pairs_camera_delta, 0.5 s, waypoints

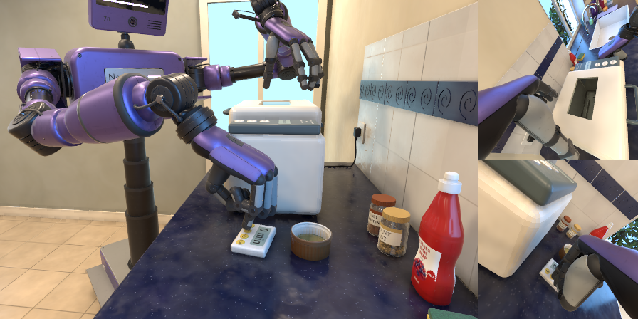R 17 149 689, 1 96 27, 99 3 -13, 0, tips 37 77 140, 30 83 218, 11 77 130, -17 70 115, -39 68 105. L 168 -279 1060, 1 96 27, -61 -20 77, 168, tips 26 19 216, 37 -182 218, 7 -183 219, -22 -184 213, -49 -181 180. Camera 371, -1 -96 -26

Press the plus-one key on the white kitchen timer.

R: position x=+0 y=-5 z=-1 rotation rx=-0.1 ry=+0.1 rz=-0.1 thumb thumb_x=+0 thumb_y=+0 thumb_z=+0 index index_x=+0 index_y=+1 index_z=+0 middle middle_x=+0 middle_y=+0 middle_z=+0 ring ring_x=+0 ring_y=+0 ring_z=+0 little little_x=+0 little_y=+0 little_z=+0 | L: position x=+0 y=+0 z=+0
